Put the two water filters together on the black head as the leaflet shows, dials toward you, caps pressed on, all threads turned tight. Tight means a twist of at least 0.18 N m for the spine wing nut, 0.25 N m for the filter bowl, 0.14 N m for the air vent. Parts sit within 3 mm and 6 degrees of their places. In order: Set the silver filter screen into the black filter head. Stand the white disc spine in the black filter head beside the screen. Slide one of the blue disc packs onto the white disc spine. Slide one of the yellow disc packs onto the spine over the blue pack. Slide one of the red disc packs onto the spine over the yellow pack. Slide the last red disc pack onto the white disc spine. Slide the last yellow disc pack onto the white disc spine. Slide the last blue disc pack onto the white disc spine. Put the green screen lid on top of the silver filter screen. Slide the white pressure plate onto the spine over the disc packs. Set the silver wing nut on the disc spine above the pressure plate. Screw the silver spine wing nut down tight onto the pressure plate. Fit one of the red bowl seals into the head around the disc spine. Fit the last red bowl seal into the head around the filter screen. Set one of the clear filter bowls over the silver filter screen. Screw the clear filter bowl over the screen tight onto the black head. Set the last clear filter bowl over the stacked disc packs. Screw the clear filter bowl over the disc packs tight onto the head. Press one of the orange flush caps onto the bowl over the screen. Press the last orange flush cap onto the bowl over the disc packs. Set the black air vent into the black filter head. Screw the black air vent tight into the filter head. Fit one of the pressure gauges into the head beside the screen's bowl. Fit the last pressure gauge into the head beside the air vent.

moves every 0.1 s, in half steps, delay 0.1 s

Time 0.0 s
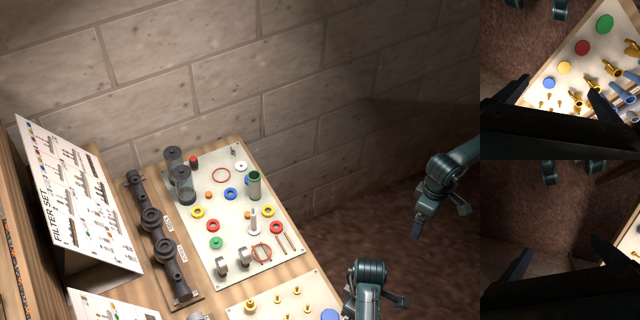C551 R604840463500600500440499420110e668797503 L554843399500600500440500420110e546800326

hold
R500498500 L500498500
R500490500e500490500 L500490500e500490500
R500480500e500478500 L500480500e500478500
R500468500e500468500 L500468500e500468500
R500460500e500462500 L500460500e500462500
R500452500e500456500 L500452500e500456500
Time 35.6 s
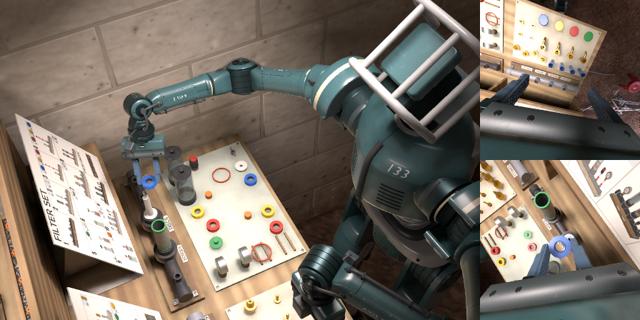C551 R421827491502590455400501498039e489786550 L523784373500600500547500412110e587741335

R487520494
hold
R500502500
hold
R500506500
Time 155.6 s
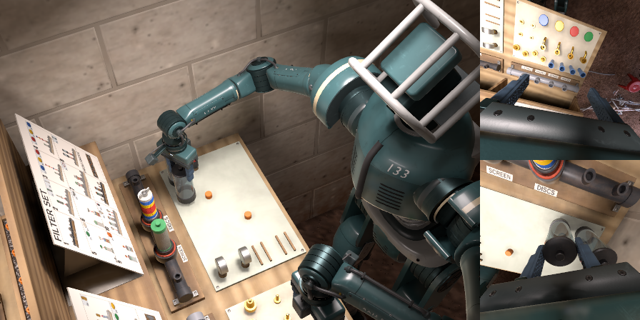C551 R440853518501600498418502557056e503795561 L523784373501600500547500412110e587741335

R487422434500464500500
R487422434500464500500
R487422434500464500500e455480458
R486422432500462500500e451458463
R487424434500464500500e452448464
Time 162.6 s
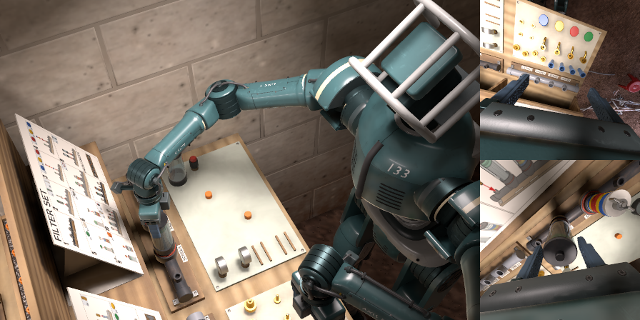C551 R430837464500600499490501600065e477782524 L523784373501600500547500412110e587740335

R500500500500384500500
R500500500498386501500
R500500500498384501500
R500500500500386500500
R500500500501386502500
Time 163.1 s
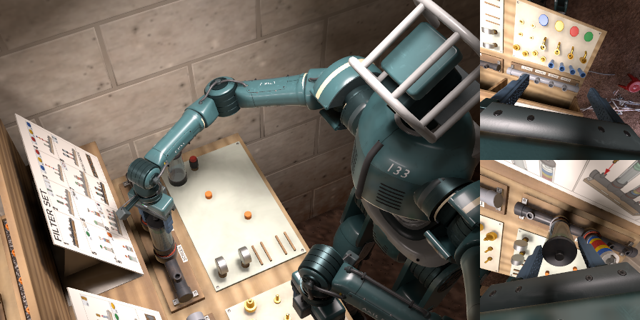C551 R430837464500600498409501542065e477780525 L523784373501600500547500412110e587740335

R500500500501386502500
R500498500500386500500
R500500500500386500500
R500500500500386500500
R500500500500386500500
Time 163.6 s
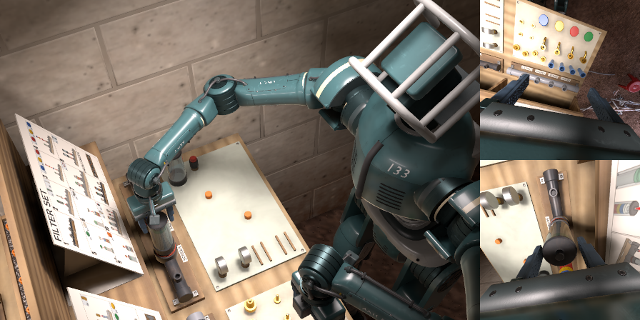C551 R430837464500600499417499445065e476778525 L523784373501600500547500412110e587740335

R500500500500386500500
R500500500500384500500
R500500500500384500500
R500500500501384502500
R500500500501386502500
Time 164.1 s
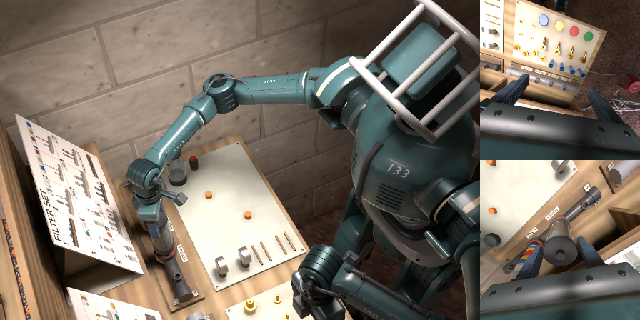C551 R430837464500600499504499400065e476777525 L523784373501600500547500412110e587740335

R500500500500392500488
R500500500500428500500
R500500500500474500500
R500500500500536500500
R500500500500586500500
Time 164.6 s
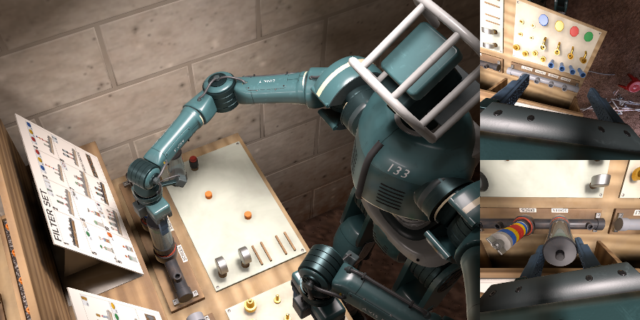C551 R430837464500600498560499420055e476776525 L523784373501600500547500412110e587740335

R500500500500610500500
R500500500500614500500
R500500500499616498500
R500500500499616498500
R500500500500616500500
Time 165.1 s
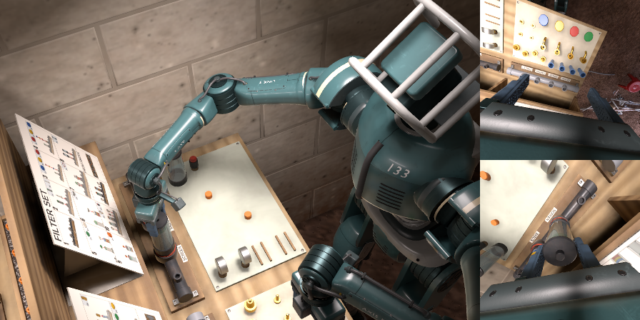C551 R430837464500600499467499405056e476777525 L523784373501600500547500412110e587740335

R500500500500616500500
R500500500499616498500
R500500500499616498500
R500500500500616500500
R500500500500614500500
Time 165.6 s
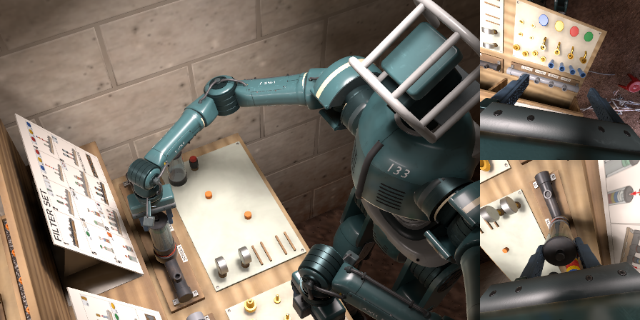C551 R430837464500600499402500480055e476779525 L523784373500600500547500412110e587740335

R500500500499614498500
R500500500499616498500
R500500500500616500500
R498500501500614500500
R497500499499614498500
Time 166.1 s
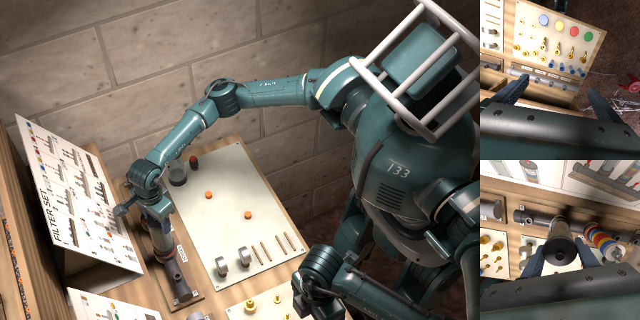C551 R430837464500600499432501573055e477780525 L523784373501600500547500412110e587740335

R497500499499616498500
R497500499500614500500
R498500501498614501500e501500504
R498500501498616501500
R498498501500616500500
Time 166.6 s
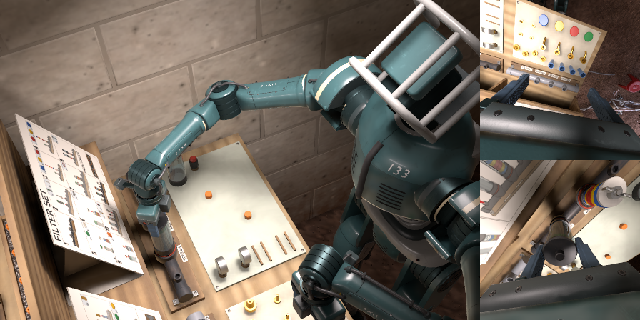C551 R430837464500600499527501596055e477782524 L523784372501600500547500412110e587740335

R498498501497614499500
R498498501497614499500
R498498501500616500500
R498498501500616500500
R498498501500616500500
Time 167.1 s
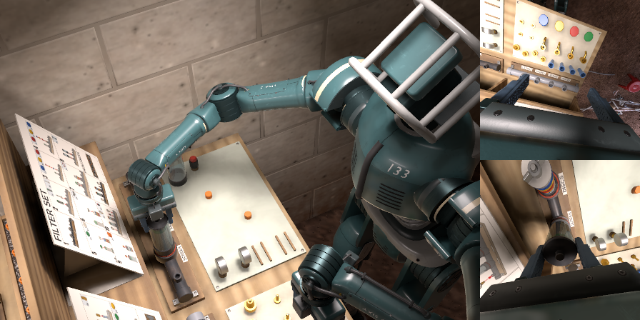C551 R430837464500600499596500527056e478784524 L523784372501600500547500412110e587741335

R498498501500608500500
R498498501500574500500
R498498501500534500500
hold
hold
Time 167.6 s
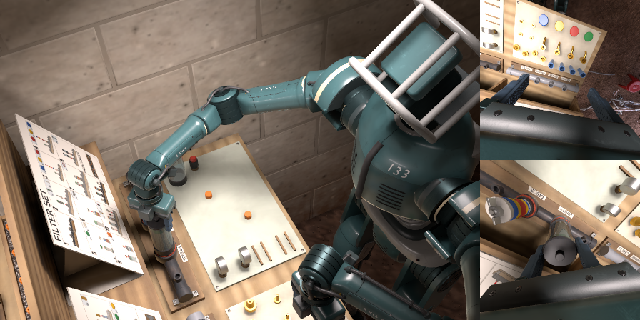C551 R430837464500600499593499463055e478786523 L523784373501600500547500412110e587740335

R498498501500454500509
R498498501500408500500
R500500500500386500500
R502502499500384500500
R500500500500386500500
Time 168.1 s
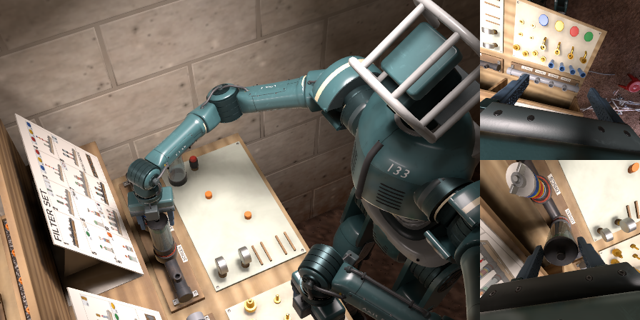C551 R430837464500600499597500523064e478784524 L523784373501600500547500412110e587740335

R500500500500386500500
R500500500500384500500
R502500499500386500500
R500500500501386502500
R500500500501386502500
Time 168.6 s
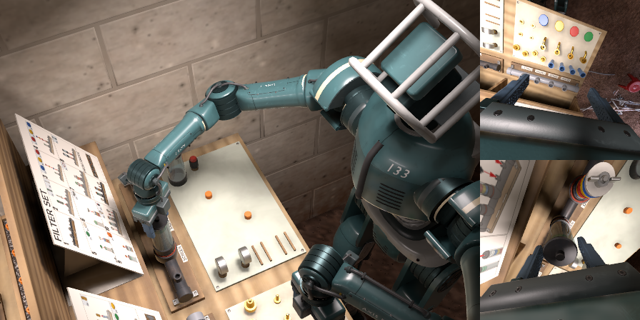C551 R430837464501600499530501595064e477782524 L523784373501600500547500412110e587741335

R500500500500384500500
R500500500500386500500
R500500500500386500500
R500500500500386500500
R500500500500384500500
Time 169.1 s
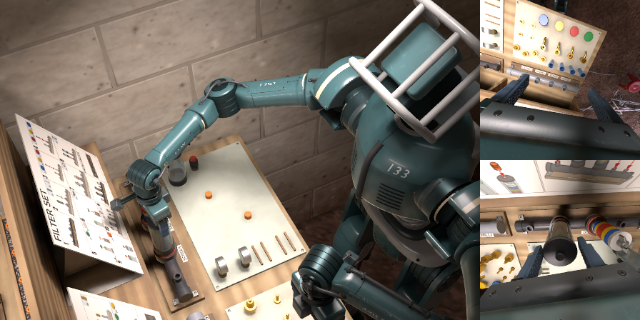C551 R430837464500600499435501576064e477780524 L523784373501600500547500412110e587741335

R501502502500384500500
R500500500500386500500
R500500500500386500500
R500500500500384500500
R500500500500384500500
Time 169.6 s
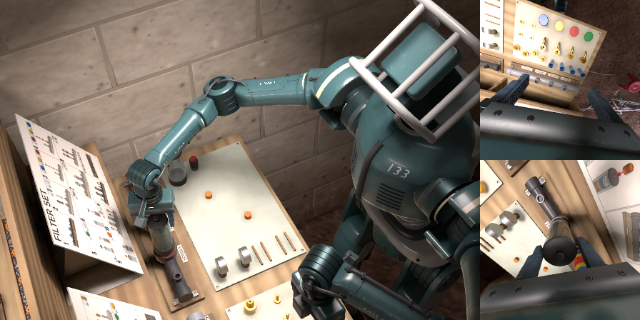C551 R430837464500600499402500483064e476779525 L523784373501600500547500412110e587741335

R500500500500386500500
R500500500500386500500
R500500500498384501500
R500500500498386501500
R500500500500386500500
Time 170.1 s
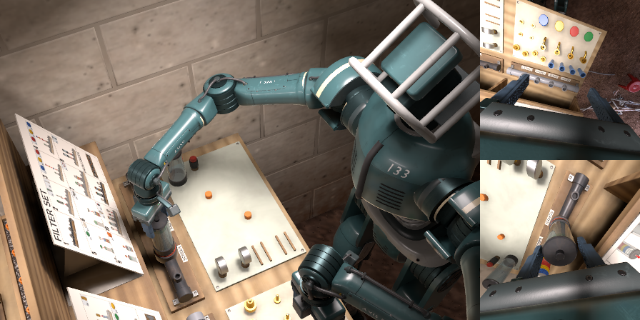C551 R430837464500600498464498407064e476777525 L523784373501600500547500412110e587741335

R500500500501384502500
R502500499501386502500
R500500500500392500488
R500500500500428500500
R500500500500474500500
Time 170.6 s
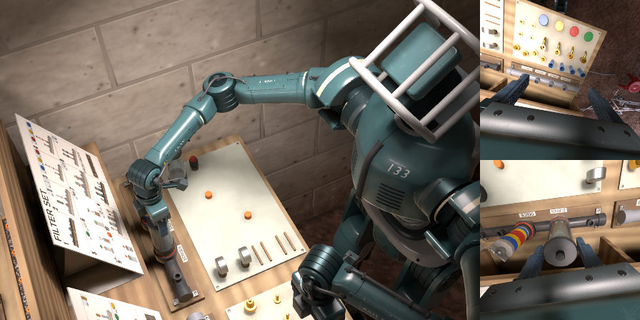C551 R430837464500600498558498418056e476776525 L523784373501600500547500412110e587741335

R500500500500536500500
R500500500502586499500
R500500500502610499500
R500500500500614500500
R500500500500614500500
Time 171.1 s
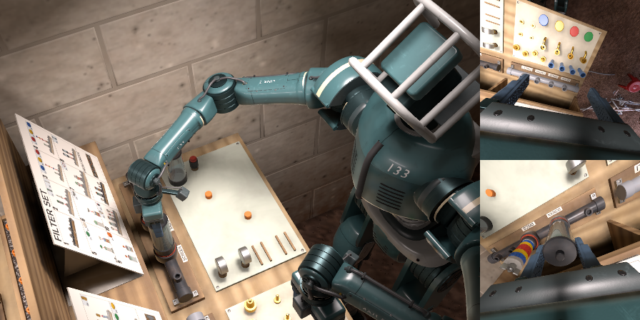C551 R430837464500600498508498400056e476776525 L523784373501600500547500412110e587741335

R500500500500616500500
R500500500500616500500
R500500500499616498500
R500500500499616498500
R500500500499614498500
